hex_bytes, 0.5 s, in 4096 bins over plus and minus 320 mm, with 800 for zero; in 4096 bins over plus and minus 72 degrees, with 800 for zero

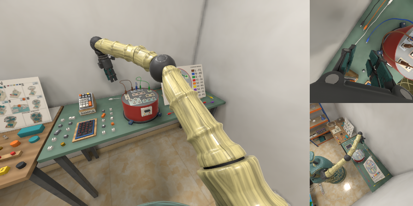R -329 283 765, 10 99 14, 69 4 -72, 40. Base. Head -18 34. Camera 495, 0 56 83, 100 0 0

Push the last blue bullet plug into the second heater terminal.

854861AE76EB70C8EFA487FF800801800800
